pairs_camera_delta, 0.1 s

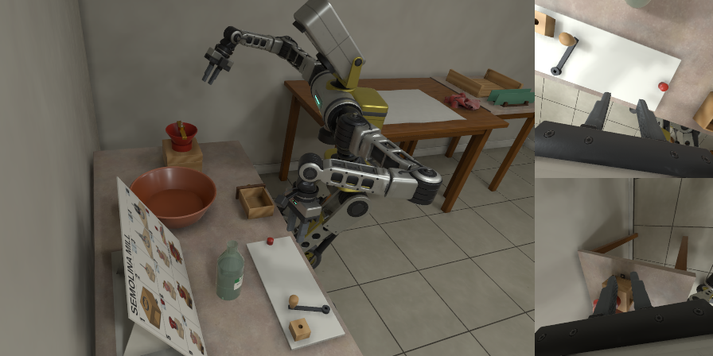R -251 -412 1606, -53 82 22, 65 22 73, 22. L 79 153 1069, -14 86 49, -45 -50 74, 42. Base. Camera 856, 12 -81 -57

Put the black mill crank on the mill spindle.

R: position x=+0 y=+0 z=+0 | L: position x=+24 y=+40 z=-29 rotation rx=-3.0 ry=-9.5 rz=-5.2 | base forward=+0 left=+0 turn_left=+0.0
